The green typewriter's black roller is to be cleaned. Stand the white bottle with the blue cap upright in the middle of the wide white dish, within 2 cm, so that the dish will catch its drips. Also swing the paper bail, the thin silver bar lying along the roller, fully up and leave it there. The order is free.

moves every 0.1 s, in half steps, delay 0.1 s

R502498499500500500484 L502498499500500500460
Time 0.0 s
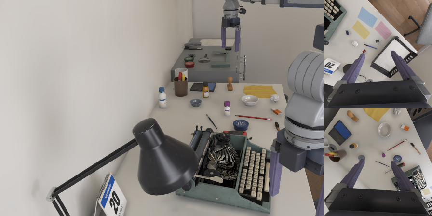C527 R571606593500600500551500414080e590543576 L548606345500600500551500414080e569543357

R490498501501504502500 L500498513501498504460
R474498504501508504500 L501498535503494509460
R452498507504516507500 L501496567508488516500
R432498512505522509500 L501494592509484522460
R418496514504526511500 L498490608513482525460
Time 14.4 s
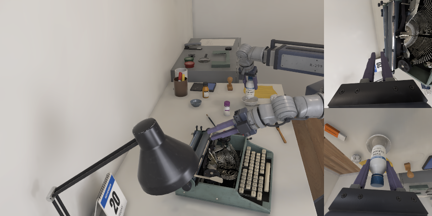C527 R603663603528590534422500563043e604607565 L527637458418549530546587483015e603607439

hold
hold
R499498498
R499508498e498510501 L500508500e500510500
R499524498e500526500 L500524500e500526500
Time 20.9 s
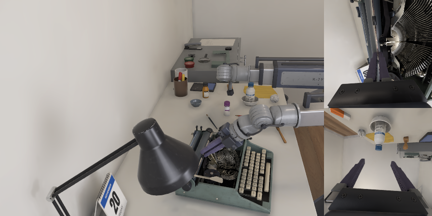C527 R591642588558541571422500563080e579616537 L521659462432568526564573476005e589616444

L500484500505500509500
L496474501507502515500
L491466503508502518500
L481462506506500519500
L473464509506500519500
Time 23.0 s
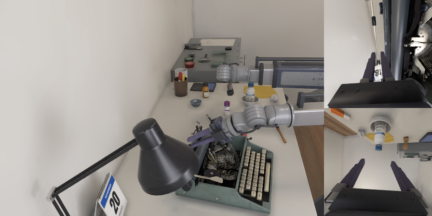C527 R591642588558541571422500563080e579616537 L511650466421553530550585481015e585616445

L522480491503500509500
L535464484506500517540
L541448482510500524540
L539434483512500530540
L535428486513500534540
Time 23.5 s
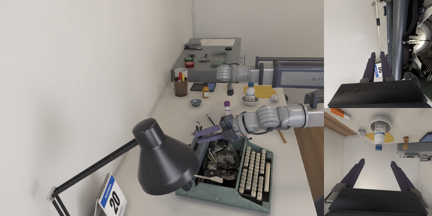C527 R591642588558541571422500563080e579616537 L517642463415541533539591485015e594616443

L532426487513500534540
L529426486513500532540
L523436488511500528540
L518450492507500523540
L511466496505500515500
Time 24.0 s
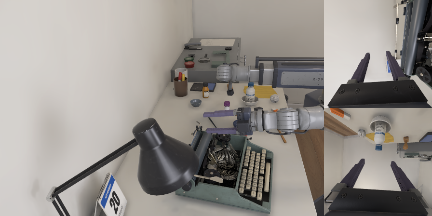C527 R591642588558541571422500563080e579616537 L524626460408515535514599495054e606616438

hold
hold
hold
hold
hold
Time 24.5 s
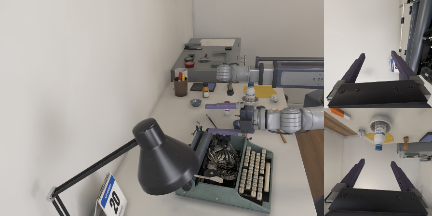C527 R591642588558541571422500563080e579616537 L525623460407511535510599496080e608616438

hold
hold
L500498500
hold
hold
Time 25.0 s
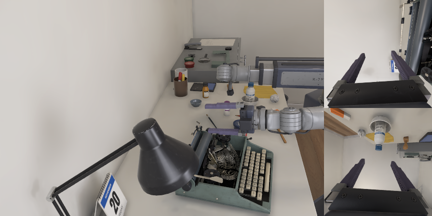C527 R591642588558541571422500563080e579616537 L525623460407511535510599496080e608616438

hold
hold
hold
hold
hold
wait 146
done
